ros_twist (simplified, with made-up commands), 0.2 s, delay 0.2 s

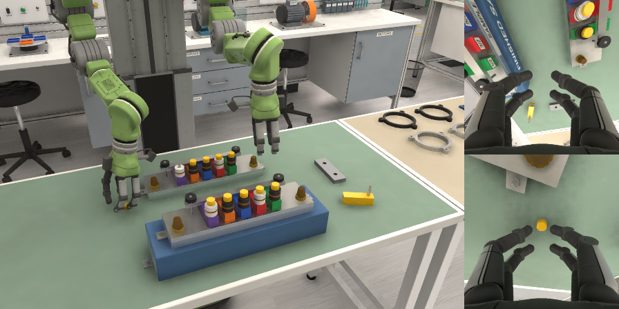R 389 -204 29, 8 -23 -97, 94 33 -1, 27, tips 19 -22 147, 18 21 147, -18 22 147, -18 -21 147. L 472 174 165, 2 6 -100, -96 29 0, 29, tips 19 22 147, 18 -23 146, -18 -22 146, -18 23 147. Base. Camera 1269 -233 680, -79 31 -52, 37 93 0

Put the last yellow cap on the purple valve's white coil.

right_twist: {linear: {x: 0.000, y: 0.000, z: -0.004}, angular: {x: 0.00, y: 0.00, z: 0.00}}
right_gripper: {position: 0.028}
right_thumb: {thumb_x: 0.000, thumb_y: 0.000, thumb_z: 0.000}
right_index: {index_x: 0.000, index_y: 0.000, index_z: 0.000}
right_middle: {middle_x: 0.000, middle_y: 0.000, middle_z: 0.000}
right_ring: {ring_x: 0.000, ring_y: 0.000, ring_z: 0.000}
left_twist: {linear: {x: 0.000, y: 0.000, z: 0.000}, angular: {x: 0.00, y: 0.00, z: 0.00}}
left_gripper: {position: 0.029}
left_thumb: {thumb_x: 0.000, thumb_y: 0.000, thumb_z: 0.000}
left_index: {index_x: 0.000, index_y: 0.000, index_z: 0.000}
left_middle: {middle_x: 0.000, middle_y: 0.000, middle_z: 0.000}
left_ring: {ring_x: 0.000, ring_y: 0.000, ring_z: 0.000}
cmd_vel: {linear: {x: 0.000, y: 0.000}, angular: {z: 0.00}}
